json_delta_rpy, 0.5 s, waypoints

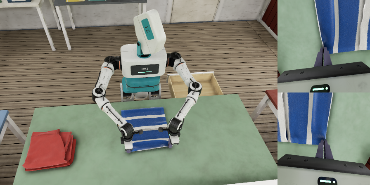R 608 -160 824, 4 0 -100, 100 3 4, 4. L 599 129 825, 4 0 -100, -100 -3 -4, 4. Base. Camera 1224 -173 2125, -65 8 -75, 11 99 1

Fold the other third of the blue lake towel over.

{"right": {"position": {"x": 13.4, "y": 0.2, "z": 3.0}, "rotation": {"roll": 0.5, "pitch": -5.3, "yaw": 0.0}, "grip": 0.02}, "left": {"position": {"x": 17.5, "y": 0.9, "z": 2.8}, "rotation": {"roll": 0.5, "pitch": -5.5, "yaw": -0.4}, "grip": 0.00}, "base": {"forward": -0.4, "left": 0.0, "turn_left": 0.0}}
